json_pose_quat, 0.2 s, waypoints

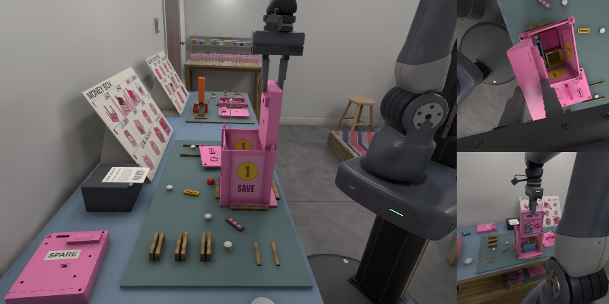R 354 -190 303, 0 0 -100, 86 -51 0, 26. Base. Camera 797 305 443, -49 -75 -44, -84 53 4
{"arm": {"position": [0.354, -0.190, 0.303], "rotation": [0.000, 0.869, 0.494, -0.002], "gripper": 0.026}, "base": [0.000, 0.000, 0.000]}

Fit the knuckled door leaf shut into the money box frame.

{"arm": {"position": [0.354, -0.190, 0.288], "rotation": [0.000, 0.869, 0.494, 0.001], "gripper": 0.017}}
